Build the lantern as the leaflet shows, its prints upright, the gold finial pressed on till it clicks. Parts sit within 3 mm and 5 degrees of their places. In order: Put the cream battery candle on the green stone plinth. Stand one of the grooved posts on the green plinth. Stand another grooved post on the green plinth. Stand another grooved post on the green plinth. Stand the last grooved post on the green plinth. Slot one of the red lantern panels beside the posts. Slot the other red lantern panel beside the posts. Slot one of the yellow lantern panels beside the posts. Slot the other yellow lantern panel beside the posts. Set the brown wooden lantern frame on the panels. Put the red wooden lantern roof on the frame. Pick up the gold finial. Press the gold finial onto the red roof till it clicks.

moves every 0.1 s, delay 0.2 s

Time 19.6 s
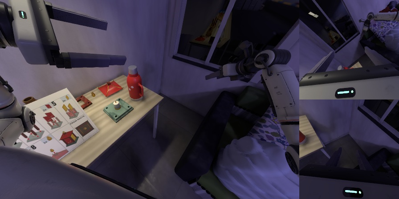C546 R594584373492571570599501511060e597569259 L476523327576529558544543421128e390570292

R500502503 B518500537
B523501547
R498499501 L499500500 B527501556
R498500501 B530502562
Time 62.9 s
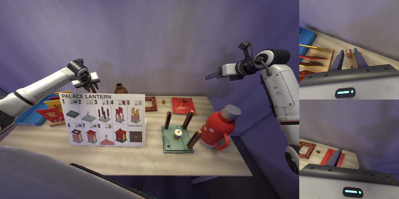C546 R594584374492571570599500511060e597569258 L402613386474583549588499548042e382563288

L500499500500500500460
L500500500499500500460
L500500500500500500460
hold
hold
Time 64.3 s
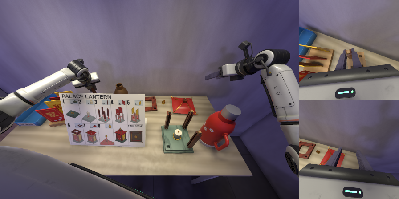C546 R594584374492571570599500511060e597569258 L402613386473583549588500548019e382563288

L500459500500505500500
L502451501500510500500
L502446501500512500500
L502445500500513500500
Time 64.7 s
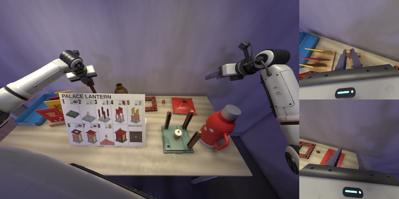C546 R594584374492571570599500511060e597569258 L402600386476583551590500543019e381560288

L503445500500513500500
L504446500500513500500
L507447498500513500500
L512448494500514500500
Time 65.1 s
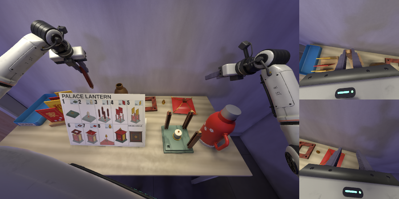C546 R594584374492571570599500511060e597569258 L403575386486583554597500525019e380553289

L518452489500515500500
L524458485500516500500
L532467480500516500500
L538475476500516500500e501487503
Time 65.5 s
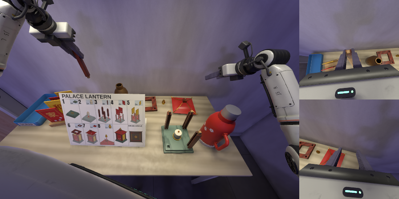C546 R594584374492571570599500511060e597569258 L409554382499583556600500502019e383547294

L543483472500516500500e497487498
L545490469500515500500e495488496
L547497468499514499500e497491497
L548501468499513499500
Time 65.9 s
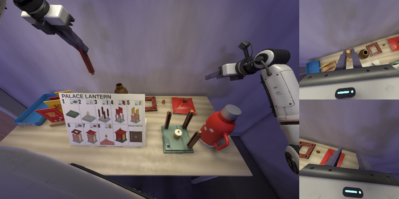C546 R594584374492571570599500511060e597569258 L427543371512583555598501478019e383542295

L548502468499513499500e504497505
L548503468499512499500e506495507
L548502468499512499500e509496510
Re500500500 L548502468500513500500e511494511
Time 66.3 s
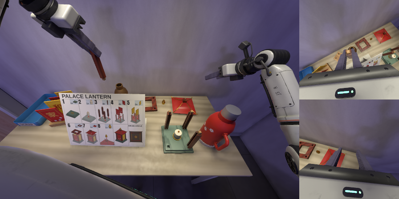C546 R594584374492571570599500511060e597569258 L447543356522583551591500460019e384540296

L547502468500513500500e513493512
L547501468499513499500e517494515
L547501467499513499500e519490515
L547502467499513500500e520487515
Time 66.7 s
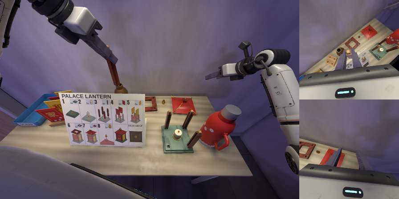C546 R594584374492571570599500511060e597569258 L467544342531583547582501443019e389537300

L547502467500513500500
L547501468500513499500
L546502468500513499500
L546503467499513499500
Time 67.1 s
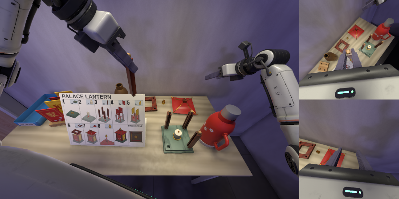C546 R594584374492571570599500511060e597569258 L488545327540583539569501428019e399532308

L546506467499513500500
L545510468500514500500
L542518470500516499500
L537526472500517499500
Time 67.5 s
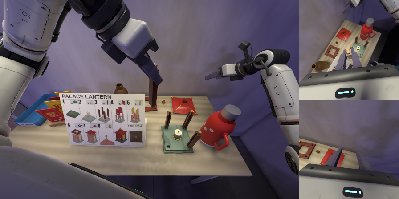C546 R594584374492571570599500511060e597569258 L508547312546583530554500416019e415530315

L531534476500516499500
L525541481500516500500
L517548486499516500500
L510552491499515499500
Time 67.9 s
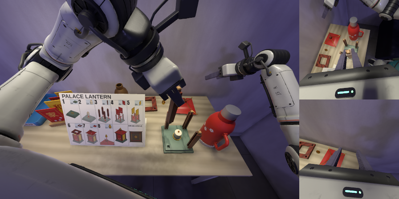C546 R594584374492571570599500511060e597569258 L525562299553583517529501404019e428539319

L505554494500514499500e485541492
L502554496500512500500e484539490
L500554498500510500500
L500553499500508500500
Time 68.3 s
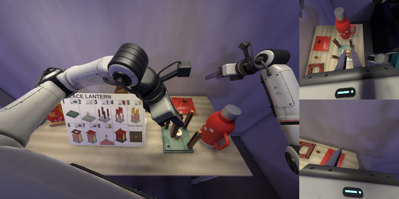C546 R594584374492571570599500511060e597569258 L528583296556583505510500400019e425552317

L499545499500505500500
L499534500
L500518500501501500500
L500506500
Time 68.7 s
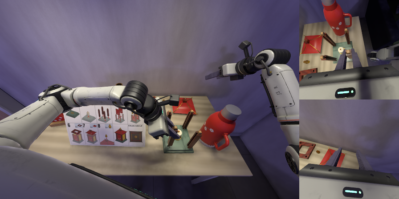C546 R594584374492571570599500511060e597569258 L528604295556583499499500400019e419565312

hold
hold
hold
L500502501
L500504501
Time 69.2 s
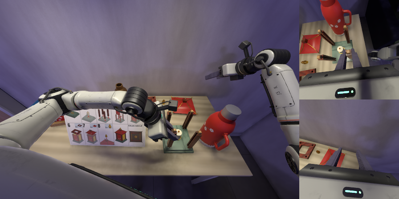C546 R594584374492571570599500511060e597569258 L528607295556583500499501400019e418568310

L500505500
L500505500
L500506500
L500506500
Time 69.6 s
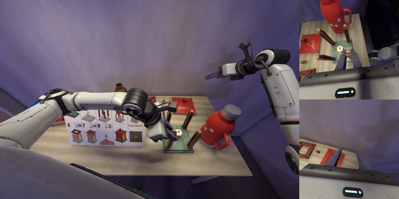C546 R594584374492571570599500511060e597569258 L528609296556583500499500400019e418568310

L500505500
L500505500
L500505500
L500504500
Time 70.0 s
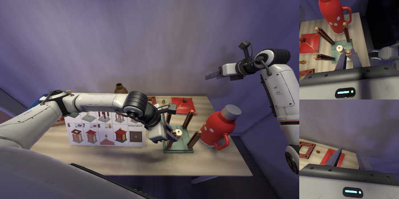C546 R594584374492571570599500511060e597569258 L528611296556583500499501400019e417570309

L500503500
L500501500500500501500
hold
hold
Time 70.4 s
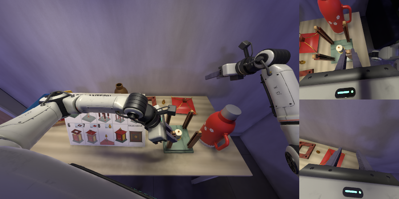C546 R594584374492571570599500511060e597569259 L528613296556583500499500400019e417570309

L499501500500500500519
hold
L500501500
hold
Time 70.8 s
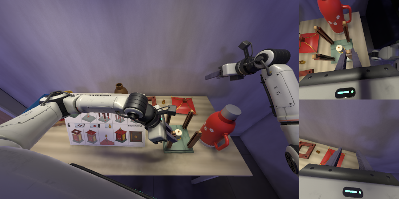C546 R594584374492571570599500511060e597569258 L528613296556583500499500400019e417570309

hold
hold
hold
hold
L499497500
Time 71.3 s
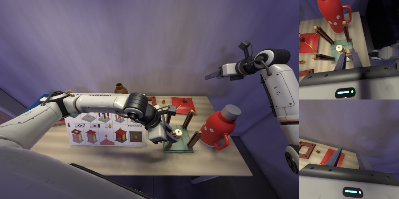C546 R594584374492571570599500511060e597569258 L528613296556583500499500400032e417570309

L496481500
L492462500500499500496
L489450501500497500500
L487447502500494500500
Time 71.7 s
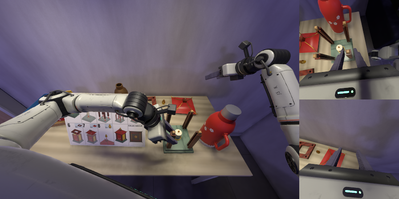C546 R594584374492571570599500511060e597569258 L526607296556583500499500400038e417566311

L489454504500488500500e502472509
L491464507500482500500
L489471511500479500500
L484475514500479500500
